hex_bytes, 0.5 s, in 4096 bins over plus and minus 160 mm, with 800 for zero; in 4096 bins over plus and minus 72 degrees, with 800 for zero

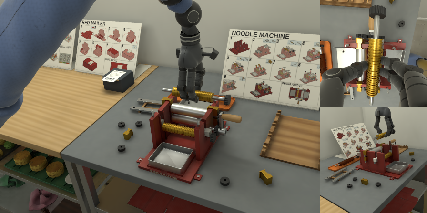R 57 528 928, 1 100 1, -47 1 -88, 25, tips 0 -23 175, 15 24 177, -15 24 177. Base. Camera 760, -6 52 85, 99 11 0

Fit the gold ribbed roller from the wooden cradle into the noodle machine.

638917A38800800800EED800800800800800800800800800800800800
